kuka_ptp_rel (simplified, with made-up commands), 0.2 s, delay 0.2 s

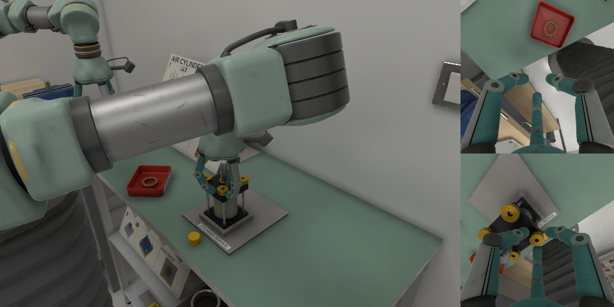R joints 100 30 -112 105 -110 85 31, 480 -128 134, -1 0 -100, -96 -29 1, 33, tips 0 -24 147, 21 12 146, -21 13 146. L joints 100 56 -94 122 -118 111 -60, 411 259 219, -1 0 -100, 0 -100 0, 34, tips 0 25 146, 21 -13 147, -22 -13 147. Torso joints 385. Base. Camera 81 -571 566, 60 63 -50, 71 -70 -3

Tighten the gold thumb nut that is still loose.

R: PTP_REL {A1 -0.04, A2 -0.07, A3 0.00, A4 -0.09, A5 0.00, A6 -0.02, A7 -0.01}
R: GRIP(27.9)
R: SET_thumb({thumb_x 0.0, thumb_y 4.3, thumb_z -0.1})
R: SET_index({index_x -2.9, index_y -1.1, index_z 0.1})
R: SET_middle({middle_x 2.7, middle_y -2.7, middle_z 0.1})
